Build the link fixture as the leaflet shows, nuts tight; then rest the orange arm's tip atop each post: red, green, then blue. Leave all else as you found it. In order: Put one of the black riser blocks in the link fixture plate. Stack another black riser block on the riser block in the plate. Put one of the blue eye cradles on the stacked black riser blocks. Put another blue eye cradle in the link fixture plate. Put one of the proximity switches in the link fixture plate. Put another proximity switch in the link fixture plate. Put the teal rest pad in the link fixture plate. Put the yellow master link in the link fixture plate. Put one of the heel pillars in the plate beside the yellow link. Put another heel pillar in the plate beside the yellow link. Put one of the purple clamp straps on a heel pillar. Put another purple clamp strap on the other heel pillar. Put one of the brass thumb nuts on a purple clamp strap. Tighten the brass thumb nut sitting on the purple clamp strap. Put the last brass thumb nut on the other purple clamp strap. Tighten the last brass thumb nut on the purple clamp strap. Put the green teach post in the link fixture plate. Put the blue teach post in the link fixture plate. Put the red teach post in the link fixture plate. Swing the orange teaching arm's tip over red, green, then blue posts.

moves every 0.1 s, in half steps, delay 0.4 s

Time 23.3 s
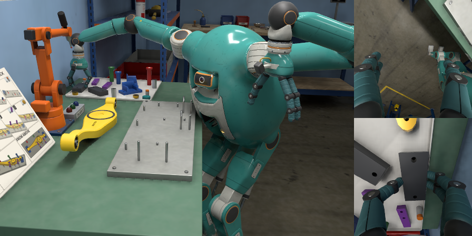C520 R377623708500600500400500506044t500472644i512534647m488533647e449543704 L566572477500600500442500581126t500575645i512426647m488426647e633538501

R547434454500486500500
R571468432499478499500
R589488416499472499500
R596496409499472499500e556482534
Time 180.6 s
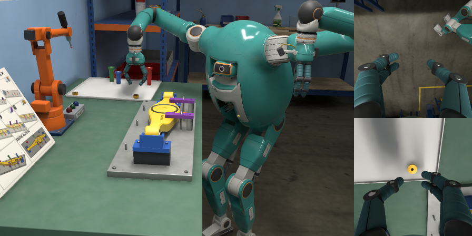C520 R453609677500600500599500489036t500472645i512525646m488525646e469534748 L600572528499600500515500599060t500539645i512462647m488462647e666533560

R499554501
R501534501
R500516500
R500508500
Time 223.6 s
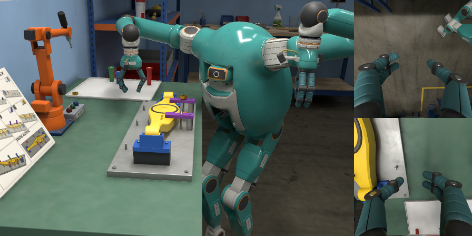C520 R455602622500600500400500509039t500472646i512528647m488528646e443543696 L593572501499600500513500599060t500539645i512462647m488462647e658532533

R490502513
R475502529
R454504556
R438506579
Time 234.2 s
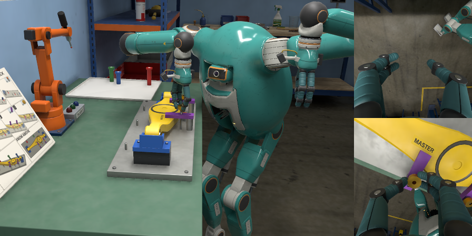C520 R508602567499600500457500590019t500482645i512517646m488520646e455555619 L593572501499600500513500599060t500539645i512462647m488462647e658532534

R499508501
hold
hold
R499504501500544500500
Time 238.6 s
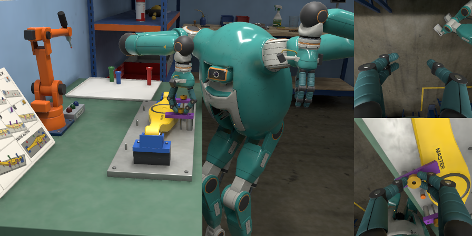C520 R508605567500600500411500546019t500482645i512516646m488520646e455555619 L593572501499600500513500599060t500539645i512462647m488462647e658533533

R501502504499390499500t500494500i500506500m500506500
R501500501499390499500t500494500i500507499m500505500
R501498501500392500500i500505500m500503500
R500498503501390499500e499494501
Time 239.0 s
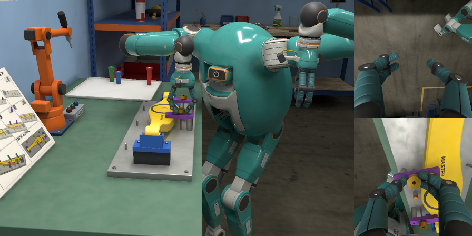C520 R509605567500600500400500509024t500480645i512519647m488521646e455556619 L593572501499600500513500599060t500539645i512462647m488462647e658533533

R499498501501390499500
R499498501500392500500
R500500503499392499500
R497500503500390497500
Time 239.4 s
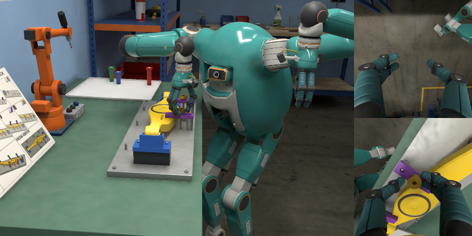C520 R509605568500600500426500432036t500474645i512526646m488526647e455557619 L593572501499600500513500599060t500539645i512462647m488462647e658533533

R496500501500390500500
R497500500500390500500
R500498500501392499500e499494501
R497498500501390499500
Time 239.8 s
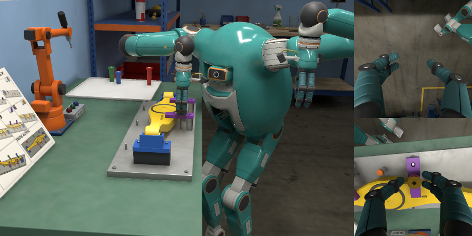C520 R509605568500600500500500400037t500473645i512526647m488526647e454557619 L593572501499600500513500599060t500539645i512462647m488462647e658533533

R496500499500390500500
R499500499499390499500
R499498499499392499500
R499500499500390500500
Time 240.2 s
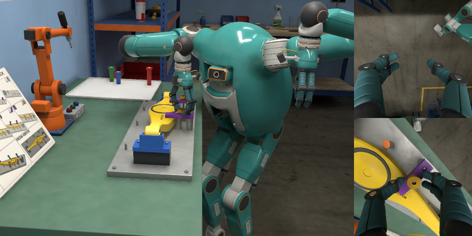C520 R508605569500600500574500433037t500473645i512526647m488526647e454557620 L593572501499600500513500599060t500539645i512462647m488462647e658533533

R499500499500392500500
R500500497500390500500
R500500497500392500500e501494499
R500500497501392499500
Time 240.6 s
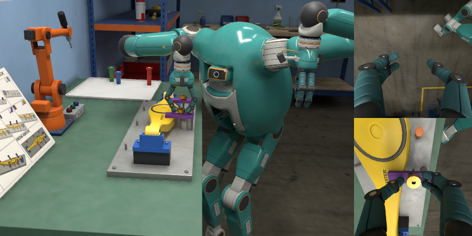C520 R508605568500600500599500511037t500473645i512526647m488526647e454557620 L593572501499600500513500599060t500539645i512462647m488462647e658533533

R500498497501390499500
R503498497500390500500
R501500499499392499500
R501500499499390499500
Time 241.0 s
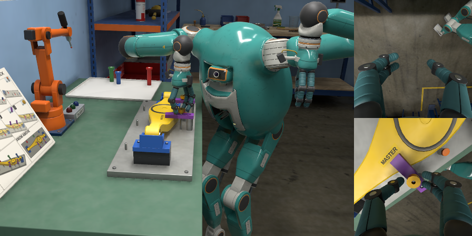C520 R508605568500600500559500580037t500473645i512526647m488526647e454557620 L593572501499600500513500599060t500539645i512462647m488462647e658533533

R501500499500398500500
R503498500500438500500
R500500500500478500500
R500500500
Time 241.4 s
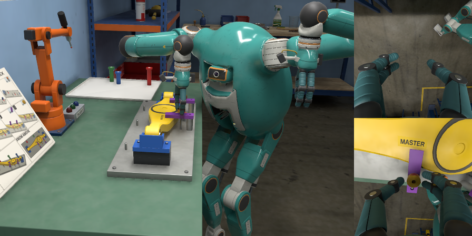C520 R508604567500600500481500598037t500473645i512526647m488526647e455558619 L593572501499600500513500599060t500539645i512462647m488462647e658533533

hold
R500500500500502500500t500504500i500496500m500496500
R500500500500506500500t500512500i500488500m500488500
R500500500500518500500t500512500i500488500m500488500
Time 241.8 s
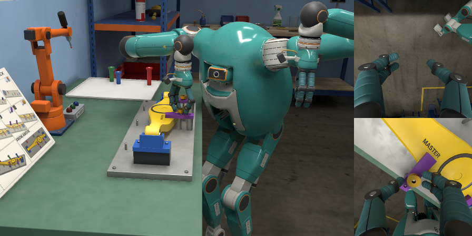C520 R508604567500600500436500577037t500473645i512526647m488526647e455558619 L593572501499600500513500599060t500539645i512462647m488462647e658533533

R499500501500554500500t500505500i500495500m500495500e497494503
R499500501500590500500t500504498i500499499m500497498
R499502501500606500500t500510495i500495497m500492496
R497502503500608500500t500516493i500491496m500488495
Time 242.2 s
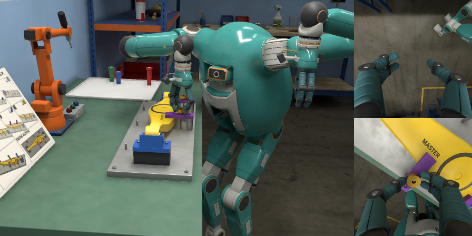C520 R508604567500600500439500579024t500479646i512520647m488520647e455558619 L593572501499600500513500599060t500539645i512462647m488462647e658533533

R497500503501608501500t500515494
R499498504501610501500t500516494i500490497m500487496e499492501
R500498503500610503500
R500500503499610501500
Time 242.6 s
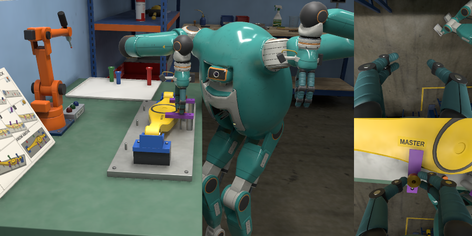C520 R508604567500600500502500600021t500481645i512517646m488519646e455557619 L593572501499600500513500599060t500539645i512462647m488462647e658533533

R501498504500610500500
R501498504500608500500
R501500504501608501500
R503500503501608501500e500492500
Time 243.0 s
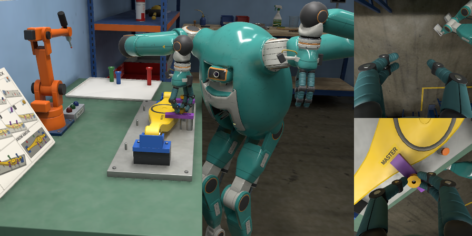C520 R507604568500600500575500566020t500481645i512517646m488519646e454557620 L593572501499600500513500599060t500539645i512462647m488462647e658533533

R503500503500608500500
R503500503499610501500
R504500501500610500500
R504500501501608501500
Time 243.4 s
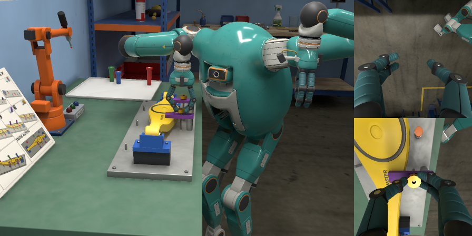C520 R508605568500600500599500488019t500482645i512517646m488519646e454557620 L593572501499600500513500599060t500539645i512462647m488462647e658533533

R503500500501610501500
R503500500500610500500e501492499
R503500500500610500500
R503500500501608501500
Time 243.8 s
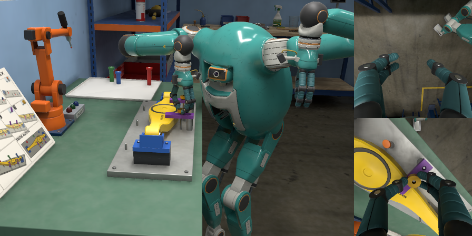C520 R508605568500600500558500419019t500482645i512517646m488519646e454557620 L593572501499600500513500599060t500539645i512462647m488462647e658532533

R501500499501610501500
R501500499499610501500
R501500499499610501500
R500500497500610500500e500492497
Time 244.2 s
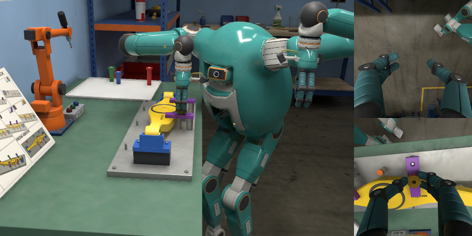C520 R509605568500600500480500402019t500482645i512517646m488520646e454556620 L593572501499600500513500599060t500539645i512462647m488462647e658532533

R500500497500610500500
R499500499501610501500
R499500499500610500500m500486495
R497500500500602500500
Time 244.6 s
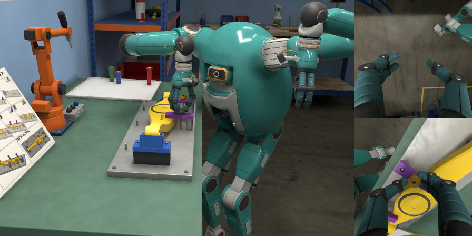C520 R509605568500600499414500449019t500482645i512517646m488520647e455556619 L593572501499600500513500599060t500539645i512462647m488462647e658532533

R499500501500564500500
R500500500
R500500500500504500500
hold
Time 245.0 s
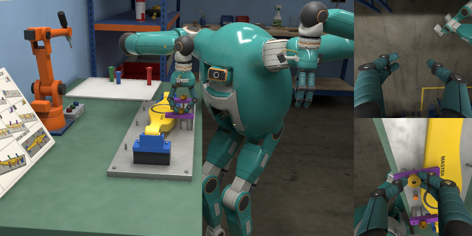C520 R508605567500600500404500529019t500482645i512517646m488520647e455555619 L593572501499600500513500599060t500539645i512462647m488462647e658533533

hold
R500500500500494500500t500511496i500493498m500489497
R501500501500480500500t500504499i500498499m500496499
R501500501500446500500t500499500i500501500m500501500
